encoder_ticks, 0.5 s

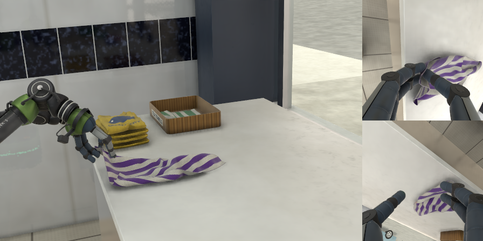R joints -20 -13 132 -47 -80 -110, 473 -185 162, 44 -1 -90, -56 77 -29, 60, tips 0 -39 146, 12 38 146, -12 38 146. L joints -33 -15 118 -41 -46 -136, 489 61 88, 48 -2 -88, 88 -3 48, 0, tips 0 8 145, 12 -3 147, -12 -5 147. Torso joints 660. Base. Camera 326 -1430 644, 28 91 -30, 95 -31 -5
1818,1902,3552,1516,1137,797,60,0,-39,146,12,38,146,-12,38,146,1676,1883,3387,1578,1528,498,0,0,8,145,12,-3,147,-12,-5,147,660,0,0,2048

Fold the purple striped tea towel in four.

1818,1902,3552,1517,1137,797,60,0,-39,146,12,38,147,-12,38,146,1687,1930,3430,1659,1427,406,0,0,-9,137,12,10,141,-12,8,141,660,0,0,2048
